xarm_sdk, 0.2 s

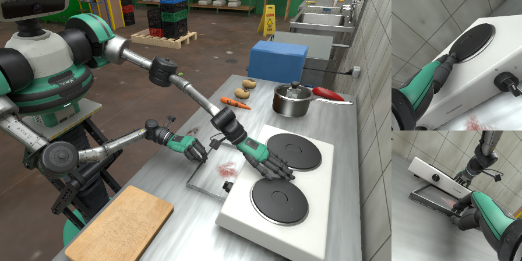R 516 152 18, 62 9 -78, 79 -7 61, 6, tips 16 37 123, 24 58 126, 6 59 126, -9 40 66, -21 39 60. L 731 128 47, 19 -1 -98, -98 6 -19, 31, tips 55 -104 74, 25 -146 94, 5 -154 101, -17 -144 99, -40 -123 85. Camera 815 -450 635, -38 71 -59, 89 46 -2
right.set_servo_cartesian([515.6, 151.6, 17.8, 142.0, -6.4, 89.9])
right.set_gripper_position(54)
right.move_thumb(16.5, 37.3, 123.3)
right.move_index(24.5, 58.2, 126.3)
right.move_middle(6.3, 58.6, 126.3)
right.move_ring(-9.5, 40.1, 65.6)
right.move_little(-21.2, 39.3, 59.7)
left.set_servo_cartesian([731.1, 128.3, 47.1, -169.1, 0.3, -93.6])
left.set_gripper_position(277)
left.move_thumb(55.3, -103.8, 74.3)
left.move_index(24.6, -145.8, 94.0)
left.move_middle(4.5, -154.3, 100.7)
left.move_ring(-17.4, -143.9, 99.0)
left.move_little(-39.7, -123.5, 84.7)

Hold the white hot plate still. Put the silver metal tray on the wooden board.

right.set_servo_cartesian([518.4, 150.7, 11.8, 142.3, -6.2, 89.8])
right.set_gripper_position(60)
right.move_thumb(15.5, 37.3, 124.3)
right.move_index(24.2, 57.9, 124.9)
right.move_middle(6.3, 59.0, 125.0)
right.move_ring(-9.5, 40.1, 66.3)
right.move_little(-21.1, 39.4, 59.8)
left.set_servo_cartesian([730.1, 129.6, 29.8, -171.2, 0.0, -93.9])
left.set_gripper_position(261)
left.move_thumb(55.3, -103.8, 74.2)
left.move_index(27.6, -142.8, 98.0)
left.move_middle(4.1, -153.2, 101.5)
left.move_ring(-18.4, -145.9, 96.0)
left.move_little(-40.5, -122.9, 83.5)
